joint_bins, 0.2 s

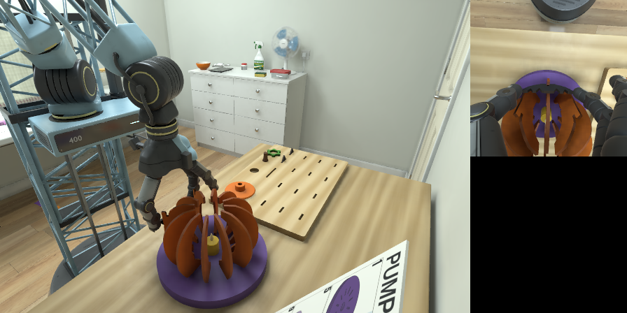R joints 40 34 46 121 -36 41 -68, 597 -16 101, -1 2 -100, -15 99 2, 91, tips 0 -59 176, 30 108 169, 0 55 178, -30 108 169. Torso joints 507. Camera 1031 -283 475, -60 66 -46, 74 67 -1

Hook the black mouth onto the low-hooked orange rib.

128 128 128 128 128 128 128 127 128 128 128 128 128 128 128 128 128 128 128 128 128
